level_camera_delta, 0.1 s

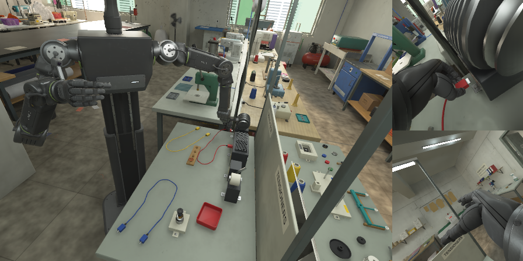R -218 204 489, 98 -2 22, 20 -33 -92, 81, tips 13 -10 103, 18 89 104, 3 90 105, -11 90 102, -24 88 86. L 292 741 1184, 20 98 -1, -28 4 -96, 14, tips 12 -26 104, 17 -53 105, 3 -53 105, -10 -47 102, -23 -49 92. Base. Camera 798, 4 54 84, 100 -8 0

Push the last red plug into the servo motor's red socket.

R500500500500500500500 L508500498500500500487t501482494i500511496m500507497r500500500 B500500500
